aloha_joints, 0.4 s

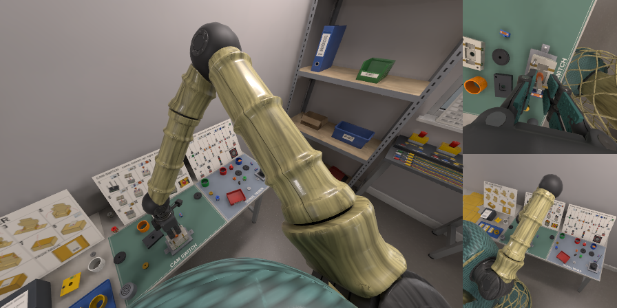R joints 121 -6 40 121 -79 -31 -5, 487 107 134, -1 0 -100, -94 -35 1, 23. Torso joints 741. Base. Camera 128 -30 837, 70 -27 -66, -36 -93 0
[2.118, -0.101, 0.696, 2.112, -1.386, -0.541, -0.084, 0.20, 0.741, 0.000, 0.000, 0.000]

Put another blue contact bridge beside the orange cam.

[2.099, -0.130, 0.669, 2.100, -1.423, -0.510, -0.048, 0.12, 0.742, 0.000, 0.000, 0.000]
